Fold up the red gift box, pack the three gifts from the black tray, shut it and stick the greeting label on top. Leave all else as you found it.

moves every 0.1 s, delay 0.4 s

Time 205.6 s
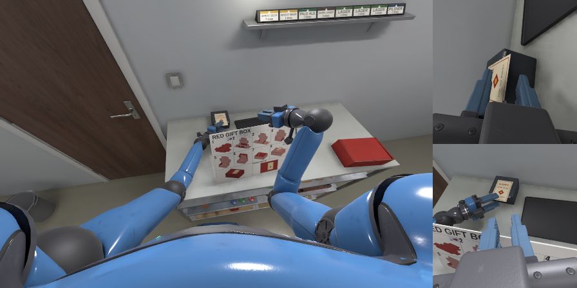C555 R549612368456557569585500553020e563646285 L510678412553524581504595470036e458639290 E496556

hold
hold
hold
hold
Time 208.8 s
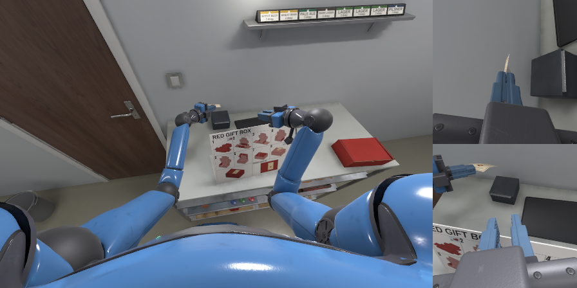C555 R549612368456557569584500554020e564646285 L496636409558530576500593462000e452641288 E496556

L505477486496498504500
L502492496
hold
hold
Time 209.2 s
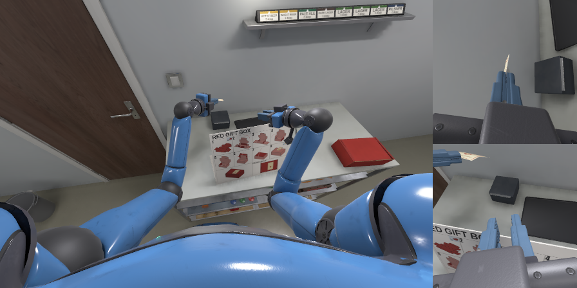C555 R549612368456557569584500553020e563646285 L500617399552540576495590456000e455639290 E496556

hold
hold
L501499499
L501499499
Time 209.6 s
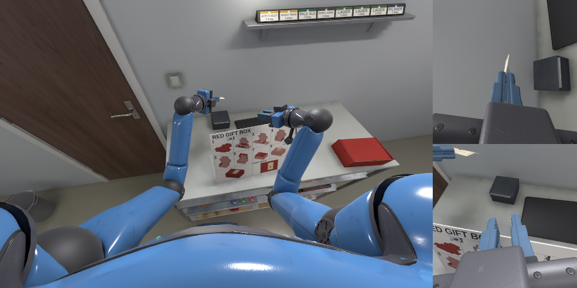C555 R549612368456557569584500553020e563646285 L501614397550543575493588454000e457638292 E496556

L501499499
hold
hold
hold
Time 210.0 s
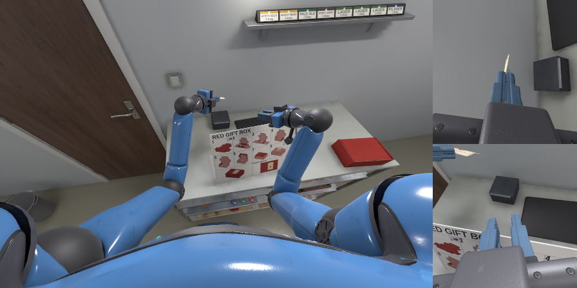C555 R549612368456557569584500553020e563646285 L501613397550543575493589454000e457638292 E496556

B500497499
B501492497
B502486495
B502481493
B502475492
B503470490
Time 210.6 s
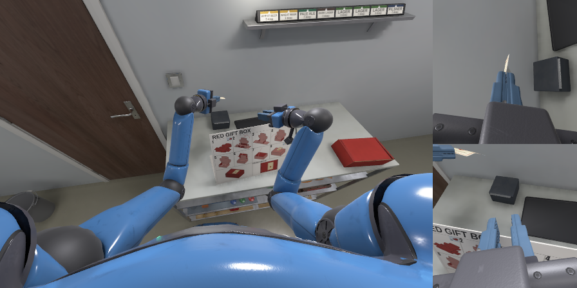C555 R549612368456557569584500553020e564646285 L502613397550543575493589454000e458638292 E496556

B503465488
B504461486
B504456484
B504452483
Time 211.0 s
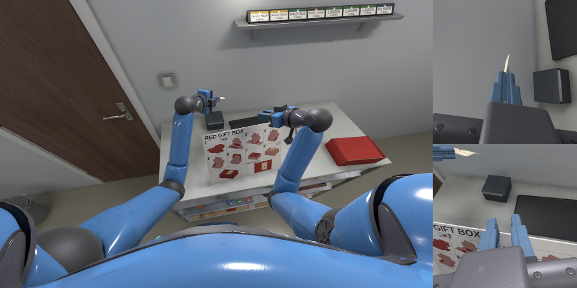C555 R549612368457558569585500553020e564646285 L502613397550543575493589454000e458638292 E496556

B504449482
B505446480
B505442479
B506440479
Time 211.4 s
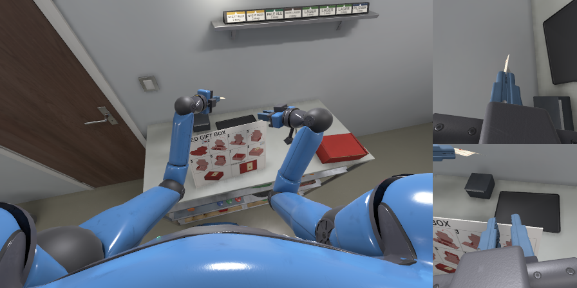C555 R549612368457557569585499553020e564646285 L502613397550543575493589454000e458638292 E496556

B506438478
B505436477
B505435477
B506436477
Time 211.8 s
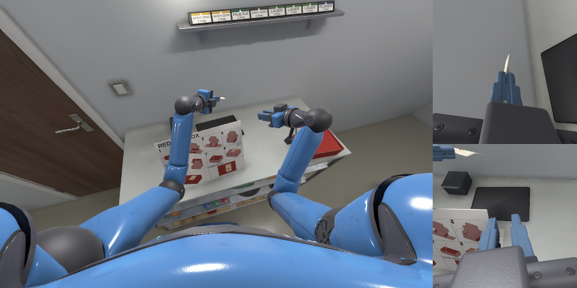C555 R549612368456557569585500553020e563646285 L502613397550543575493589454000e458638292 E496556

B506436477
B505436478
B505436478
B505438478
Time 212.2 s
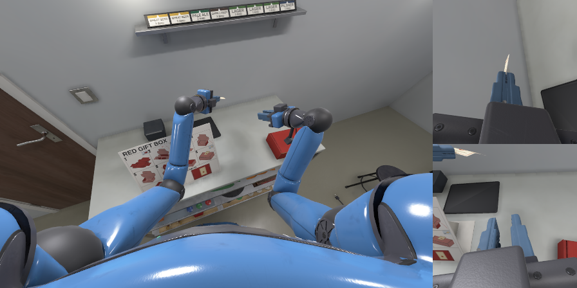C555 R549612368456557569584500553020e563646285 L501613397550543575493589454000e457638291 E496556

B505441479
B505443479
B505445480
B505449482
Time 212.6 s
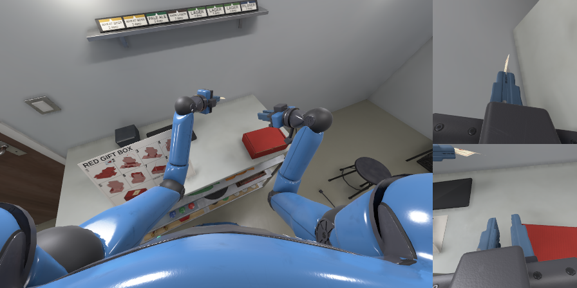C555 R549612368456557569584500554020e563646285 L501613397550543575493589454000e458638292 E496556

B505453484
B504457485
B503461486
B503466488
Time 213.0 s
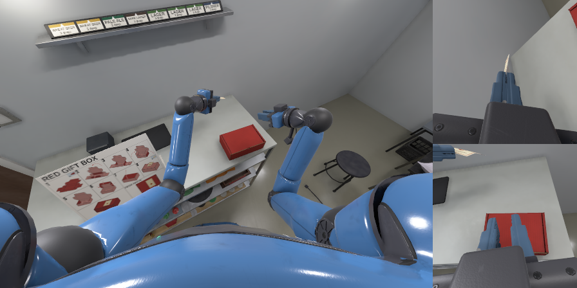C555 R549612368456557569584500554020e563646285 L501613397550543575493589454000e457638292 E496556

B503471490
B502476491
B502482493
B502487496
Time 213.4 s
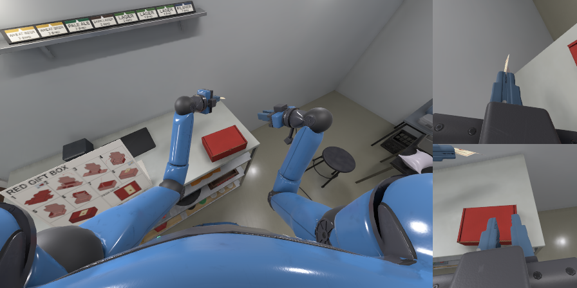C555 R549613368456557569584500554020e562646285 L501613397550543575493588454000e457638291 E496556

B501493498
hold
hold
R488515513498489494500 L498517492503495499500
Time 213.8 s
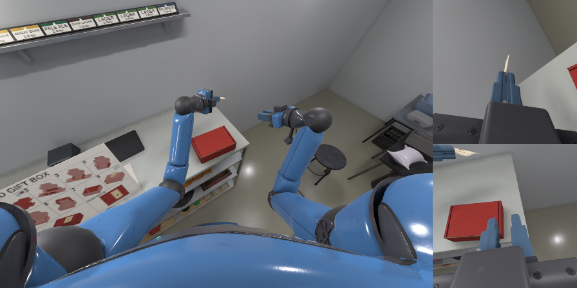C555 R549612368456557569584500554020e562646285 L501613397550543575493589454000e456638292 E496556

R479532527495478488500 L500535485506491498500
R477537531494474487500 L501542481507489498500
R476536530495473488500 L500540480508489498500
R475536528496473488500 L497539479508489499500
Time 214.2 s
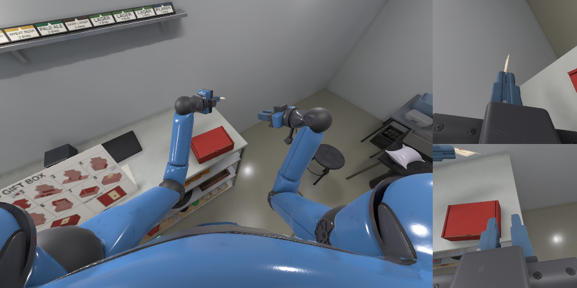C555 R549612368456557569584500554020e563646285 L501613397550543575493589454000e457638292 E496556

R474535527496473488500 L495539479507488499500
R474535529496473488500 L495539478508489498500
R476534530496474489500 L497538477508491499500
R478532527496476489500 L501536479507494499500
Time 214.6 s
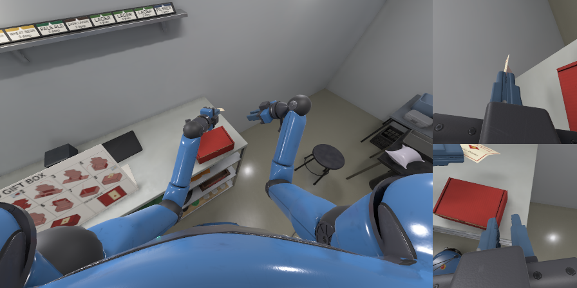C555 R539628380446571546558492581020e561640296 L501630389539534586502593463000e455648272 E496556

R480530524496478490500 L505533482507497499500
R481528518497478490500 L504523487505499500500
R482524510497478491500 L502509494
R485519505497480492500
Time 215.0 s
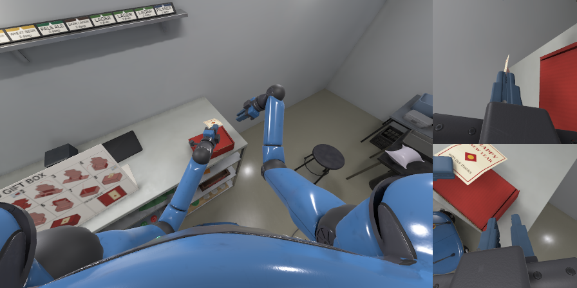C555 R528644393446582517519492598020e556630311 L500647380524522594509596475000e451652254 E496556

R492510502499489495500
hold
hold
R501499500500500500500
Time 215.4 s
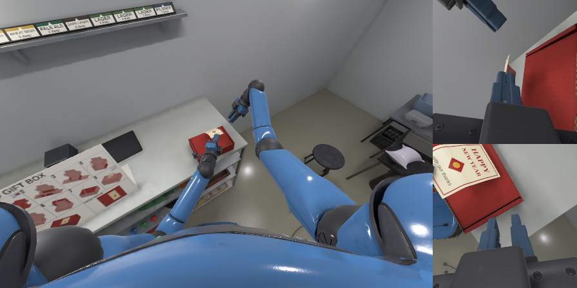C555 R519657401456590494483498599020e549614325 L501657374522515596510598482000e449653248 E496556

L500500500
hold
L498501501
hold
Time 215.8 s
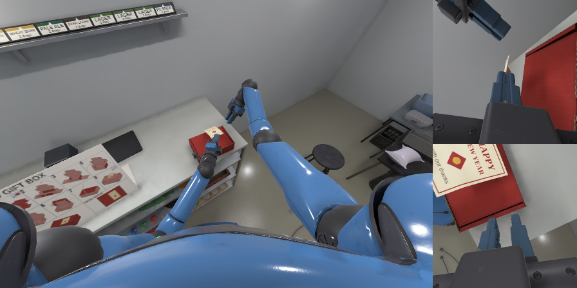C555 R517659401461591489473500596020e547609328 L501657374522516596510598482000e449653248 E496556

hold
hold
R492501495 L502505500500501500500
R482504490 L503510500
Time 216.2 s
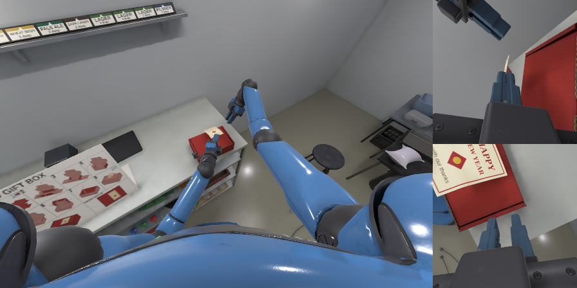C555 R517659401461591489473500596020e547608328 L501657374522516596510598482000e449653248 E496556

R477505488 L501512500500501500500
R477504488 L500512499
R478505489 L500513498499501499500
R479506489 L501513498498500499500
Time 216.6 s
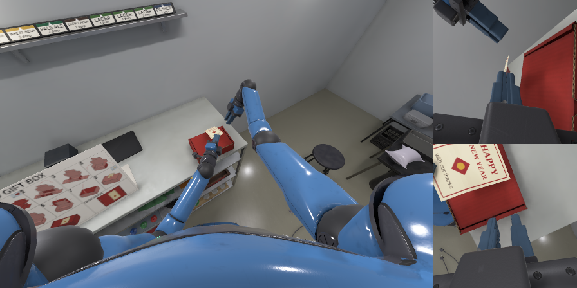C555 R514660400461591489473500596020e546610328 L501659374523516596510598482000e448653248 E496556

R480508489 L502512497498500499500
R481510489 L503512496497500499500
R482512490 L502512495497500499500
R483514491 L502512496497500498500
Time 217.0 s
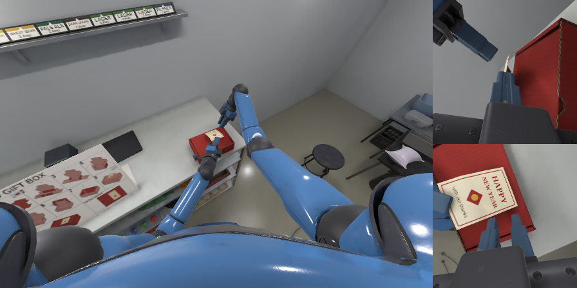C555 R505662395461592489473500596020e541615323 L502665374524516596510598481000e449653248 E496556

R483515491 L502512496
R485515492 L502511497498500499500
R492510495 L501507498498500499500
L500502500
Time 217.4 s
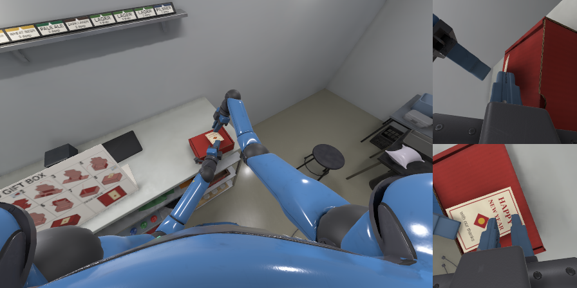C555 R496667390461592489473500596020e537619320 L503670372524520595512597477000e448653247 E496556

hold
R500499500
hold
hold
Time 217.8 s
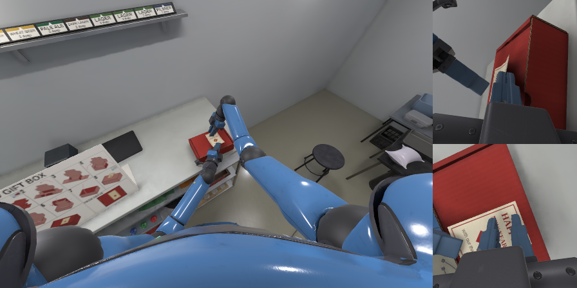C555 R491672388461592489473500596020e535621317 L503674371525522594514596474000e448653247 E496556

hold
R501499500
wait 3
R500505499 L500499500500500500514
R500510499 L500498500
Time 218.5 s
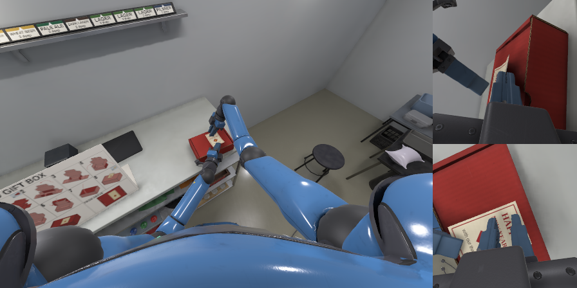C555 R491672388461591489473500596020e535621317 L503674371525522594514596474000e448653247 E496556

R500512500 L500498500
R500510501 L500498500
R500506500 L500498500
L500498497
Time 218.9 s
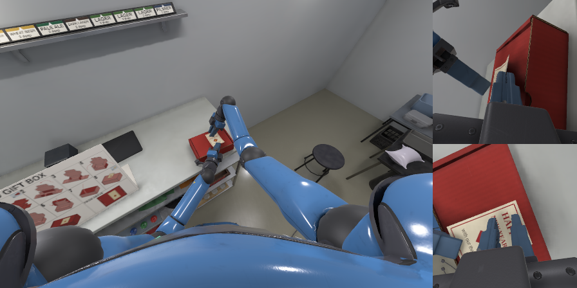C555 R491674387461591489473500596020e535621317 L503674371525522594514596474000e448653247 E496556

L497495485
L493490475
L493488474
L494486477
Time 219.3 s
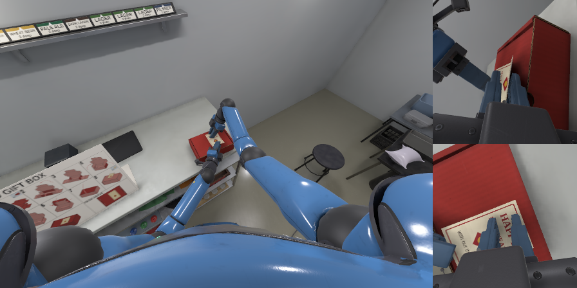C555 R491677388461591489473500596020e535621317 L503673371525522594514596474014e448653247 E496556

L494485479
L495487481
L497492489
hold
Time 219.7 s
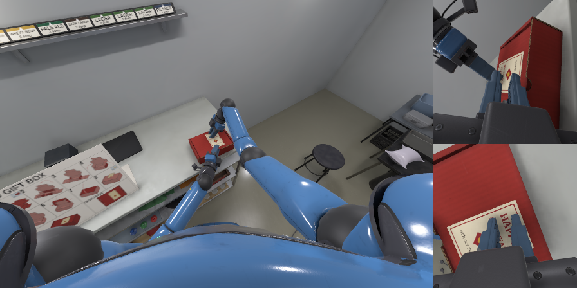C555 R491677388461591489473500596020e535621317 L501669361525522594514596474014e444653240 E496556

hold
hold
R503494493 L489492491
R507488485 L477484481
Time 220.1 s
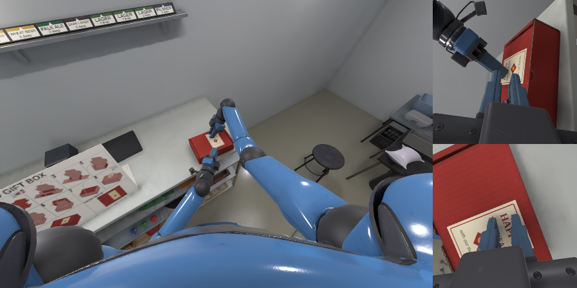C555 R491677388461591489473500596020e535621317 L499664355525522594514596474014e439653234 E496556

R511489478 L473481476
R512496474 L474480476
R511507478 L474480477
R508515486 L476482480
R504512493 L486490489
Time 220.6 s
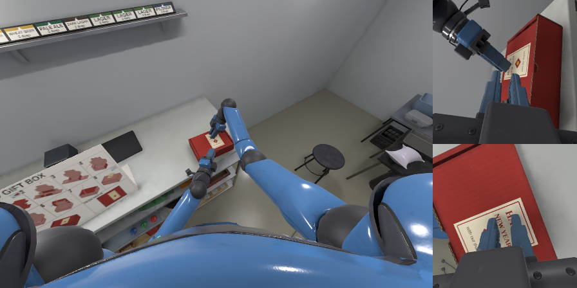C555 R493674384461591489473500596020e536625313 L494661350525522594514596474014e436652227 E496556

hold
L499500501
hold
hold
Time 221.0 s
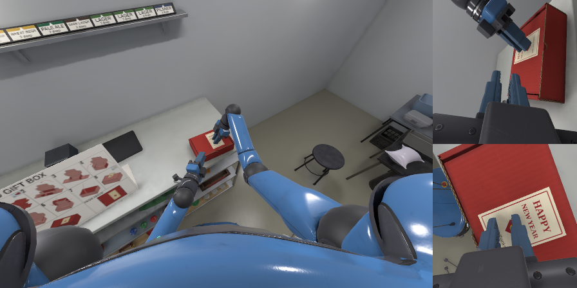C555 R498677376461592489473500596020e539633306 L482653341525522594514596474014e431648215 E496556

hold
R506481499500500500540 L500500500500500500540
R514462498501500501500 L500500501500500500540
R526462495507503503500 L500500500500500500540
R537470492512506505500 L501500499500500500540
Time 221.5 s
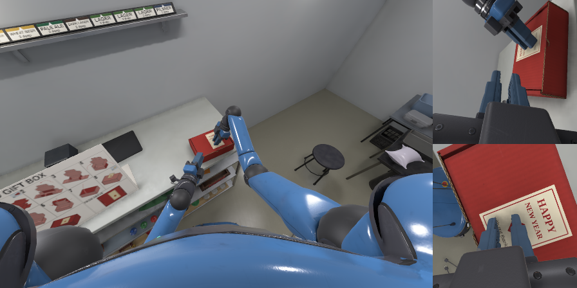C555 R498677375461591489473500596020e540634305 L481652340525522594514596474014e431647214 E496556

R542473490515507506500 L501499499500500500540
R543473490515507505500 L501499499500500500529
R543474491514506504500
R539477492512505504500
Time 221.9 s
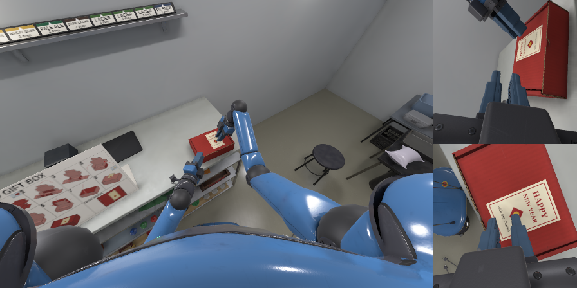C555 R504666374459591494475495597020e543636302 L481652340525522594514596474017e431647213 E496556

R524486495507503502500
hold
hold
hold
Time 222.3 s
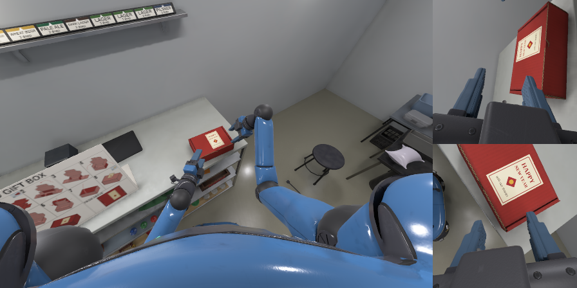C555 R523654371453586519487471595060e552644291 L481652340525522594514596474054e431647214 E496556

hold
L500500500
hold
hold
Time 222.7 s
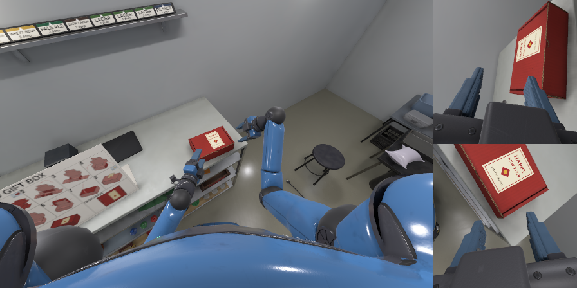C555 R529650369452584526490465593060e555645287 L481652340525522594514596474060e431647213 E496556

hold
hold
hold
hold
